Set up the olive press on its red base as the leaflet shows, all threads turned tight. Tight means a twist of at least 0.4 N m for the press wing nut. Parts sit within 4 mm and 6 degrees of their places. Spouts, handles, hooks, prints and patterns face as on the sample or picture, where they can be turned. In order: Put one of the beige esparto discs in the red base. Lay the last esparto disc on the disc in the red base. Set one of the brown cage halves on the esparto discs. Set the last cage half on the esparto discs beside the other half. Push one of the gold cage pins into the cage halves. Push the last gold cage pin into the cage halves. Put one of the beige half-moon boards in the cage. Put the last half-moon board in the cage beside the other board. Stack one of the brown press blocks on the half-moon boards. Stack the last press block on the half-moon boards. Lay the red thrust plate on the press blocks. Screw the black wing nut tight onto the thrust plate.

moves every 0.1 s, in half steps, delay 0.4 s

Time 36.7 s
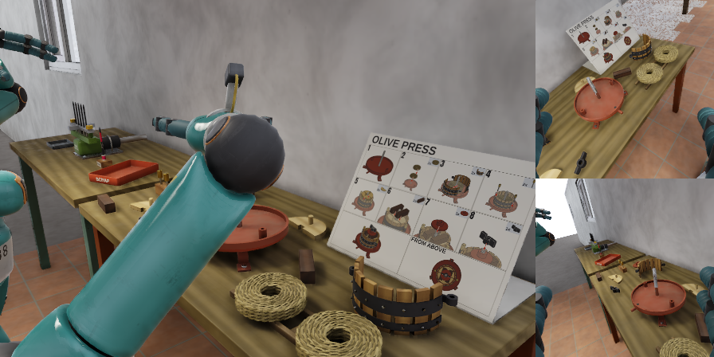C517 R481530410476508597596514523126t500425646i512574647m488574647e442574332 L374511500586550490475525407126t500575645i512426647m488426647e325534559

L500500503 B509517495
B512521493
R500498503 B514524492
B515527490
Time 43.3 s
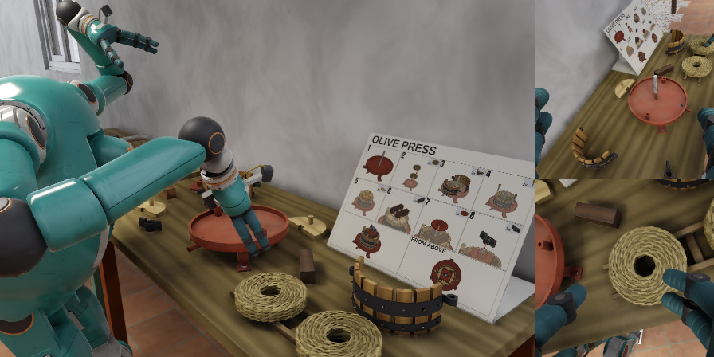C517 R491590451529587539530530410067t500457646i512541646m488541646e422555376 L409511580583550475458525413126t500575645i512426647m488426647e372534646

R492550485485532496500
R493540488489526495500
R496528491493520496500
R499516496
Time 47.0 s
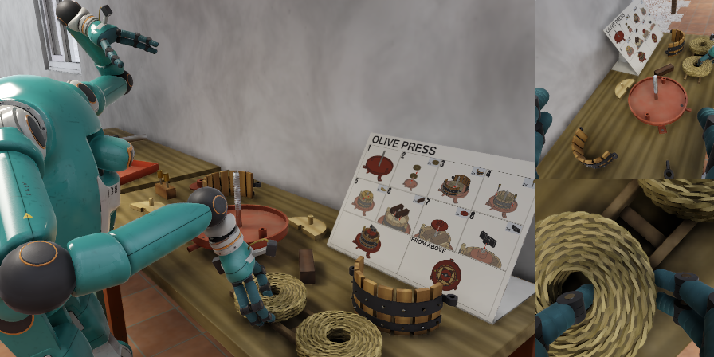C517 R496624445542591506489512401048t500467645i512532647m488533646e425572383 L409511580583550475458525413126t500575645i512426647m488426647e372534646

R496412555498464506500
R495418563498462506500
R496424569498462506500
R496430578501462504500
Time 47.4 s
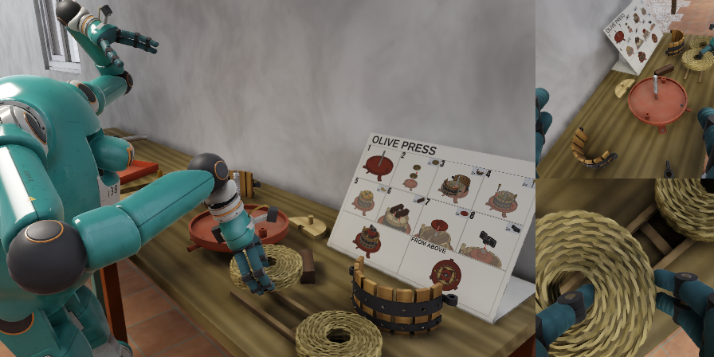C517 R496608450538592509502509400048t500467645i512531647m488533647e431565384 L409511580583550475458525413126t500575645i512426647m488426647e372534646

R494438585501462504500e562492562
R494446592501464502500
R494454598502464501500
R496460600502464501500
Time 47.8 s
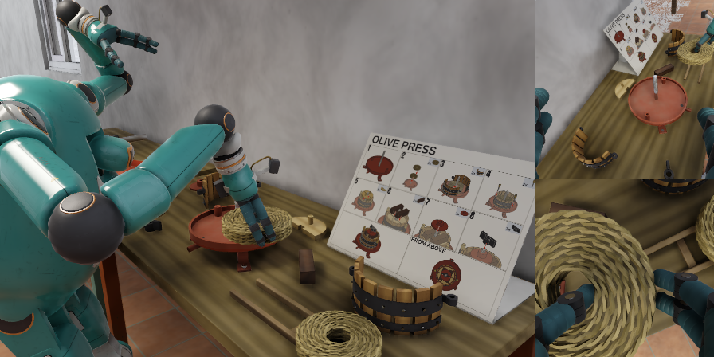C517 R495590463531594517529508405048t500467645i512531647m488532647e442558391 L409511580583550475458525413126t500575645i512426647m488426647e372534646

R494470598504464501500
R495478596506462500500
R494484592507462498500
R494490590507462498500
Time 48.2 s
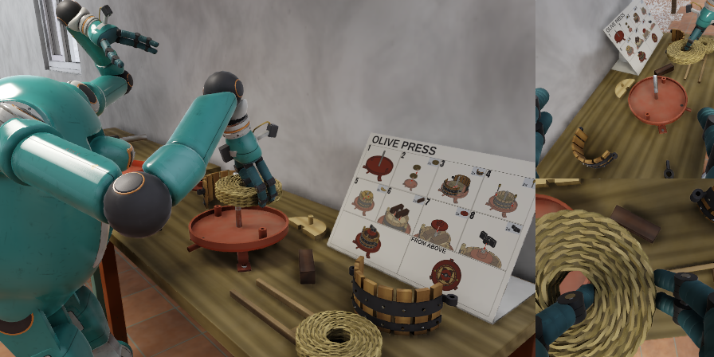C517 R493578483523594525554509416048t500467645i512531647m488532647e455556405 L409511580583550475458525413126t500575645i512426647m488426647e372534646

R495494586507464498500
R495498579507466496500
R496502569507468496500
R498504553505476495500e505510543
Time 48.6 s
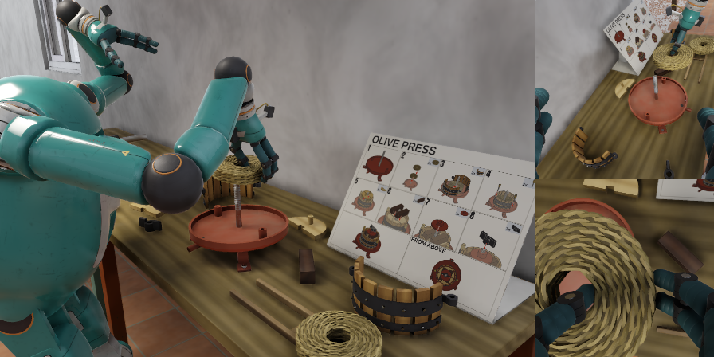C517 R492572504515593533575511435048t500467645i512531647m488532647e463554421 L409511580583550475458525413126t500575645i512426647m488426647e372534646

R499504533505484497500
R498502514
hold
hold
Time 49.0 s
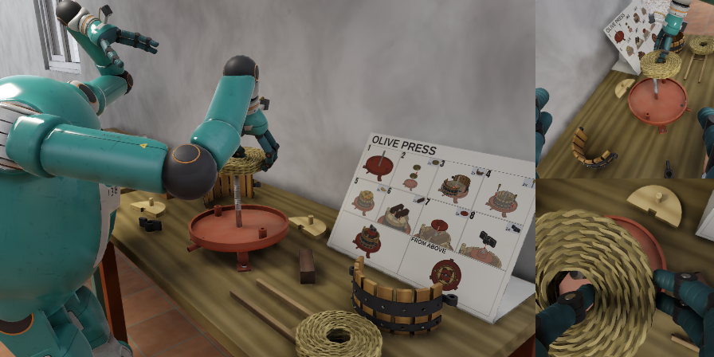C517 R490572521507591540590512457048t500467645i512531647m488532647e467554434 L409511580583550475458525413126t500575645i512426647m488426647e372534646

hold
R502524501
R504548501
R502562499
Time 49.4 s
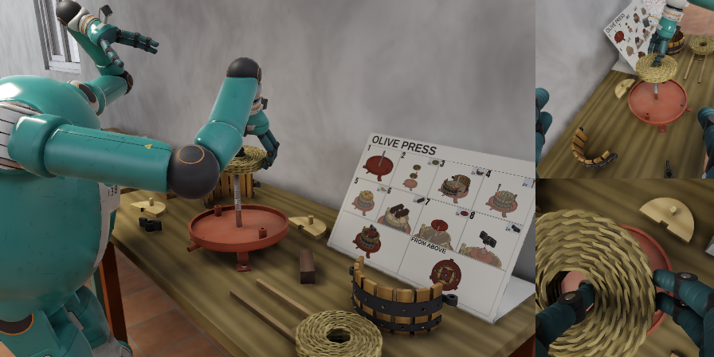C517 R490572526505591542593511464048t500467645i512531647m488532647e467555438 L409511580583550475458525413126t500575645i512426647m488426647e372534646

R500564500
R500568500
R500570500
R503572497
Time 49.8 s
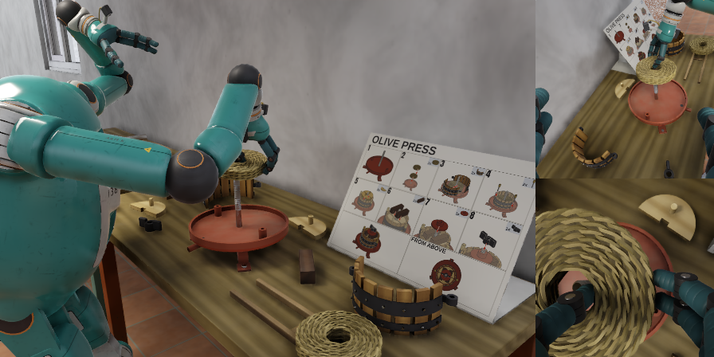C517 R491578526505591542592511464048t500467645i512531647m488532647e466558437 L409511580583550475458525413126t500575645i512426647m488426647e372534646

R501570498
R500566500
R500566500
R502554501
